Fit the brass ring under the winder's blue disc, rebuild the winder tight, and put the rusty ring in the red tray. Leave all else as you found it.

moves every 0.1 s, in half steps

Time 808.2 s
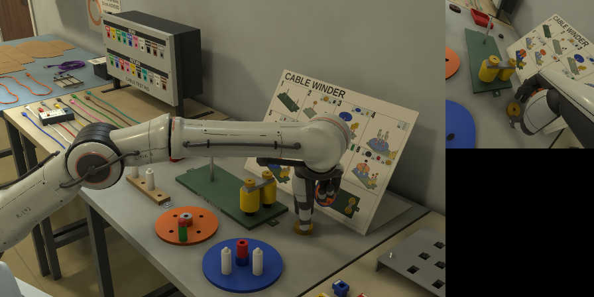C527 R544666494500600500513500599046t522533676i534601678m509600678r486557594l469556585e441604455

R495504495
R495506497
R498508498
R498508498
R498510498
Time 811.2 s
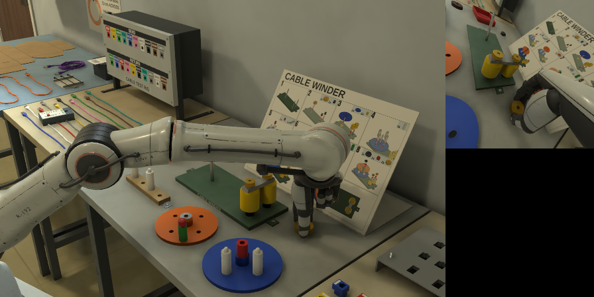C527 R543670493500600500512500599033t522539676i534592678m509594678r486558585l470558577e441604455

R496470501m500489496r500501496l500500497
R494448501r499501496l500501497
R484424502
R470408504
R454402507r500502498l500501498
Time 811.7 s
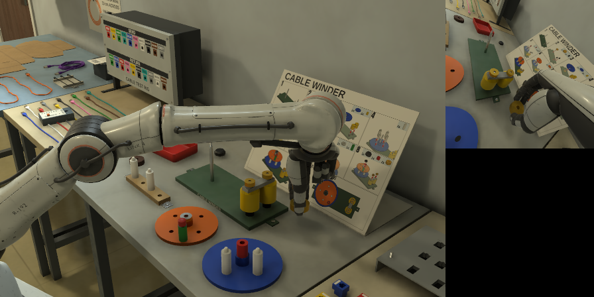C527 R539652494500600500512500599033t522539676i534592678m509594678r486558581l469559574e438601455

R443404510
R434414518
R429420524
R427432539
R425448553
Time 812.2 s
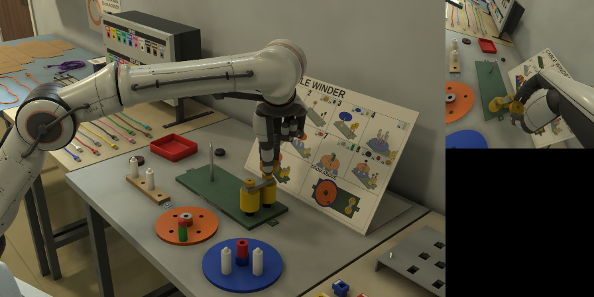C527 R521631501501600500512500599033t522539676i534592678m509594678r486560579l469560572e422585457

R427470569
R431488581
R436502586
R438508588
R441510585
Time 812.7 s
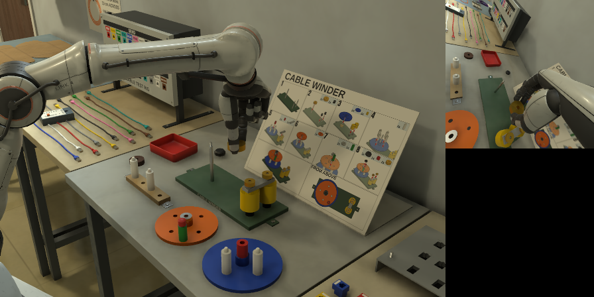C527 R503631524500600499512501599033t522539676i534592678m509594678r486560579l469560572e406577462

R440512587502498500500
R441510585
R445510581
R457512565t501523494r499501500
R471516540
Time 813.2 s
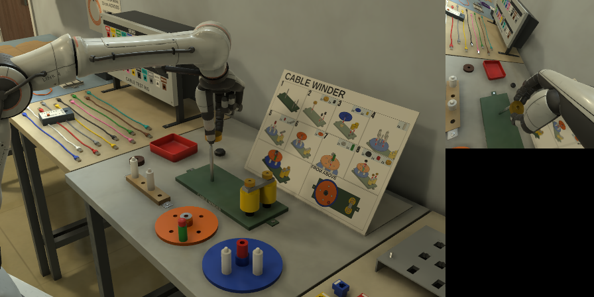C527 R490635545500600499511501599033t521539676i534592678m509594678r486560579l469560572e398574466

R486512518
R496502503
hold
hold
hold
hold
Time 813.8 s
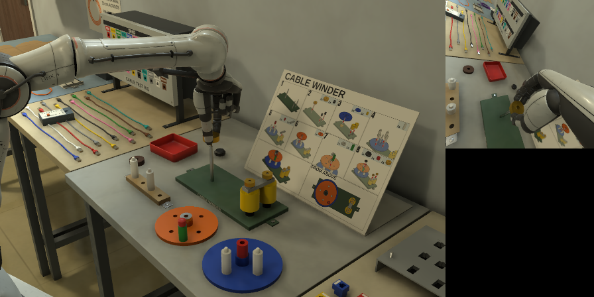C527 R489636546500600500511500599033t521539676i534592678m509594678r485561579l469560572e397574467

hold
R500498498
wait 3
R498498498
R496502499
R496504501
R496502501
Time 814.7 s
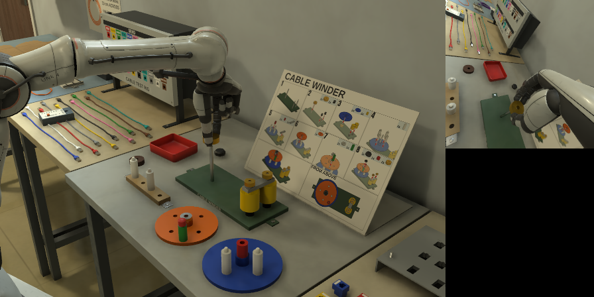C527 R489637547500600500511500599033t521539676i534592678m509594678r485561579l469560572e397573466

R496504501
R498506500
R498508498
R498508498
R498508498
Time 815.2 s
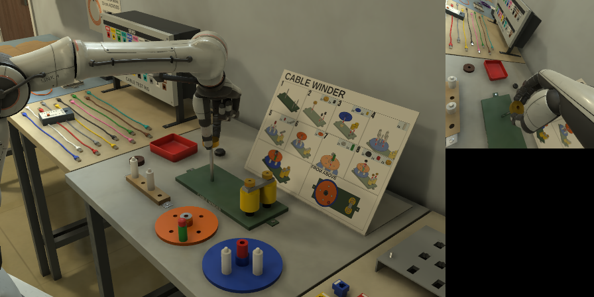C527 R489640547500600500511500599033t521539676i534592678m509594678r485561579l469560572e397573466

R500506498
R500506498
R498508498
R498506498
hold
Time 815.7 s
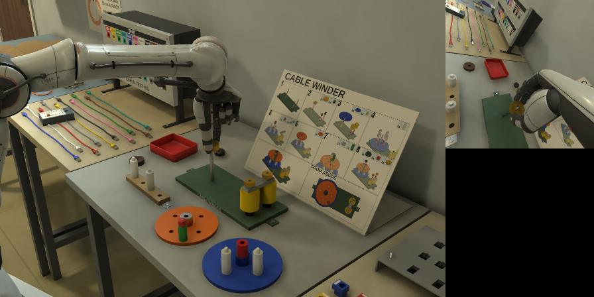C527 R489642547500600500511500599033t521539676i534592678m509594678r485561579l469560572e397573466

hold
R498522500
R498550500
R500570498
R500574498
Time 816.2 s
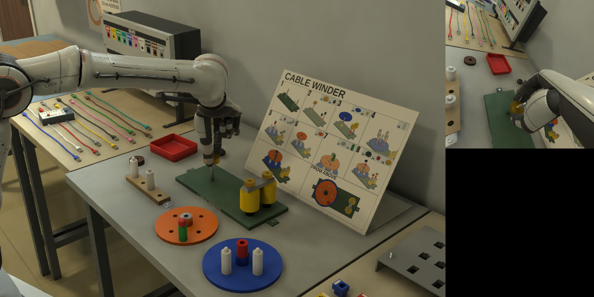C527 R489654547500600500511500599033t521539676i534592678m509594678r485561579l469560572e398574467

R500572498
R498562498
R498542498
R498522498
R500506498
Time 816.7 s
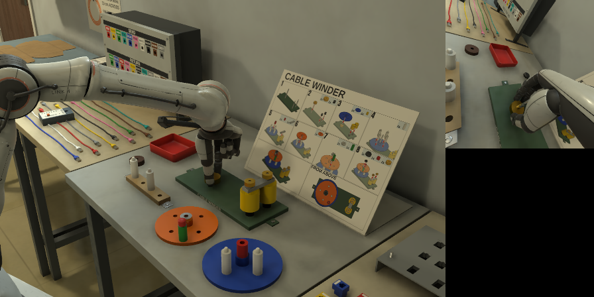C527 R489667547500600500511500599033t521539676i534592678m509594678r485561579l469560572e401575468

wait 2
Rt500517496i499491498m500491497
Rt500506499i500497499m500497499
Rt500499500i500501500m500501500
Rt500499500i500502500
Rt500498500i499502500m500502500
R498496500t500498500i499502500m500502500
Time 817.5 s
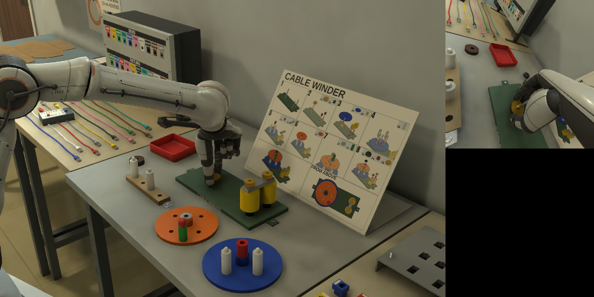C527 R489667547500600500511500599037t521537677i534594678m509596678r485561579l469560572e401575468

R498472500t500498500i500502500m500503500
R498442498i500502500m500501500
R498414498i500503500r500498503l500499502
R498400498r501497509l500497508
R500392498r501499507l500498505
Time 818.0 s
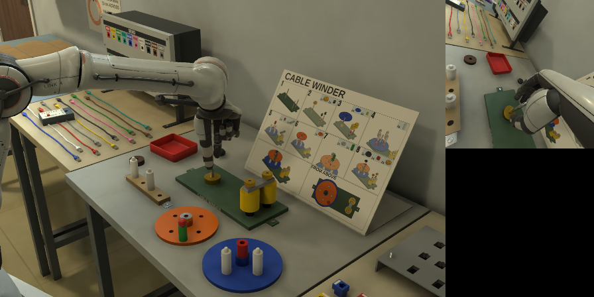C527 R489651547501600500511500599042t521535676i533598678m509598678r486559583l468558575e398574467

R499392496r501499504l501498508
R502402484r500500503l501499505
R505416465500500502500l501499505
R513452436r499500503
R519486410501498504500r499500503l501500502
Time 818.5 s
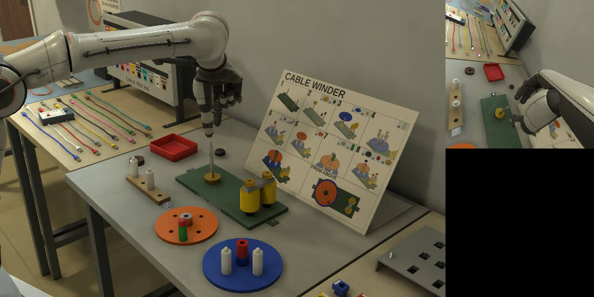C527 R490627539500600500511499599042t521535676i533598678m509598678r486558590l469556583e396573464

R524508398499498506500r500500503
R523516396r500500503
R523522396499498504500r500499502
R521524396499498504500
R522528398
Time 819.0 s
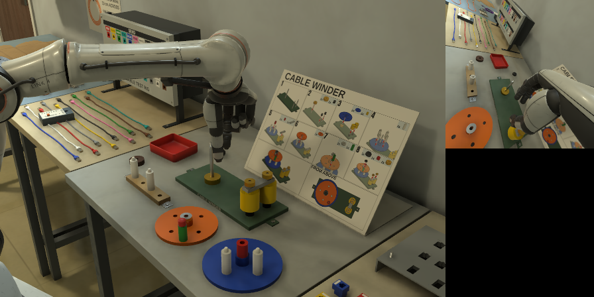C527 R496631511497600501510499600042t521535676i533598678m509598678r486557593l470556585e398573458

R522532398499500504500
R522536400499498504500
R522540402499498504500
R522542400497498505500
R522544402
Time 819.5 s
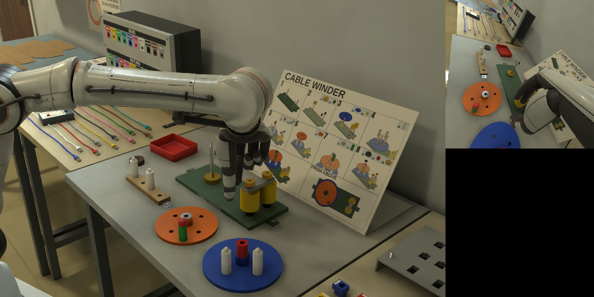C527 R502641484494600501509499600042t521535676i533598678m509598678r486557593l470556585e405575452

R521544404499498504500
R519542408
R514532429498500502500
R508520454
R503510477
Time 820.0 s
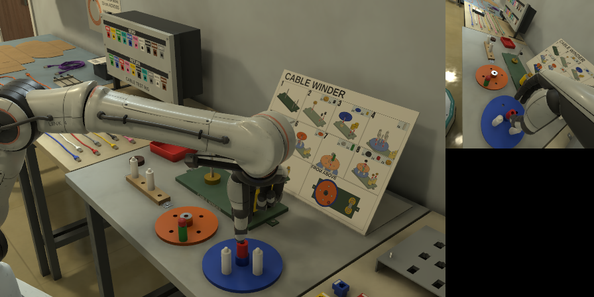C527 R507650463492600502508499600042t521535676i533598678m509598678r486557593l470556585e413580445

hold
hold
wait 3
R498500502
hold
hold
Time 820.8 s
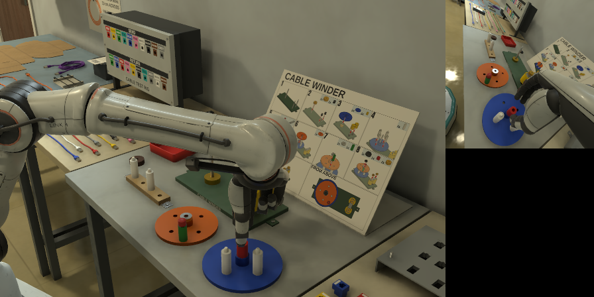C527 R507651462492600501508500600042t521535676i533598678m509598678r486557593l470556585e413580445

hold
R498524502500498500500t500505500i500495500m500495500
R498552502
R498568502t500501500i500499500m500499500
R498566500t501506499i500497499m500497499r500500499l500500499
